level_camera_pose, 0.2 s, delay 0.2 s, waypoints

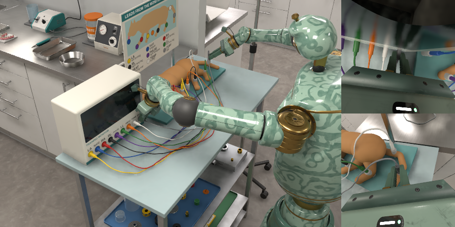R 194 930 1810, -82 57 4, 6 1 100, 10. L -132 948 1296, -35 89 29, 61 -1 79, 11. Base. Camera 1003, -1 58 81, 100 2 0
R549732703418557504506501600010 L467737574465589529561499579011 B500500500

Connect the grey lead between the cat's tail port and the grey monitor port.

R549732702418557505506500600000 L467737574465589528561499579000
